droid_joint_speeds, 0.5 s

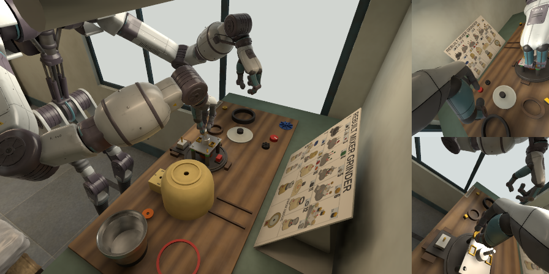R joints 74 23 -59 93 79 -75 -33, 665 86 127, 0 -1 -100, -1 100 -1, 4, tips 21 46 153, 33 70 155, 9 70 154. L joints 53 39 -15 102 54 -87 -5, 739 304 196, 0 0 -100, -87 50 1, 13, tips 24 -35 133, 26 -82 136, 9 -55 92. Torso joints 518. Base. Camera 1026 -508 629, -40 67 -62, 87 50 -2

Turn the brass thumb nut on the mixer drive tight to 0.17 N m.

[-0.28, -0.06, 0.13, 0.47, -1.36, -0.26, 1.92, 0.95, 0.000, 0.000, 0.000, 0.000, 0.000, 0.000, 0.000, 0.000, 0.002, 0.00, 0.00, 0.00, 0.00, 0.00, 0.00, 0.00, 0.89, 0.000, 0.000, 0.000, 0.000, 0.000, 0.000, 0.000, 0.000, 0.000, -0.001, 0.000, 0.000, 0.000]
